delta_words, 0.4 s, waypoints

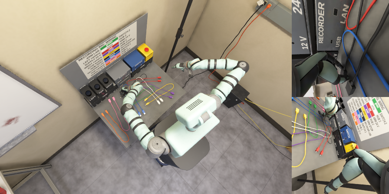R 333 1104 663, 8 97 24, -95 0 30, 61, tips 13 -11 103, 13 89 104, 5 37 63. L -136 1292 491, -35 81 -46, 79 0 -61, 12, tips 13 -22 105, 13 -57 105, 5 -37 63. Base. Camera 1304, 5 94 34, 100 -6 0

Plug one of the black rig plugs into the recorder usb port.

R left 1 tipaway 0 open 1t500500500i500500500m500500500 L right 0 tipaway 0 close 12t500491500i500507500m500500500 B500500500
